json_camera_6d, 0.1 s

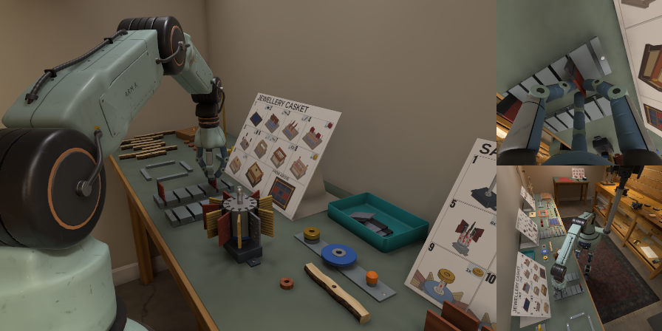R -108 26 1076, 3 94 34, 86 15 -49, 13, tips 0 -15 147, 13 8 147, -12 7 146. Base. Camera 455, -3 -94 -34
{"arm": {"position": [-0.108, 0.026, 1.076], "rotation": [0.512, -0.310, 0.801, 0.858, 0.153, -0.490], "gripper": 0.013, "thumb": [0.000, -0.015, 0.147], "index": [0.013, 0.008, 0.147], "middle": [-0.012, 0.007, 0.146]}, "base": [0.000, 0.000, 0.000]}

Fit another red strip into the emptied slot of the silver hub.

{"arm": {"position": [-0.108, 0.026, 1.076], "rotation": [0.512, -0.310, 0.801, 0.858, 0.153, -0.490], "gripper": 0.000, "thumb": [0.000, -0.010, 0.147], "index": [0.008, 0.005, 0.147], "middle": [-0.008, 0.005, 0.147]}, "base": [0.000, 0.000, 0.000]}
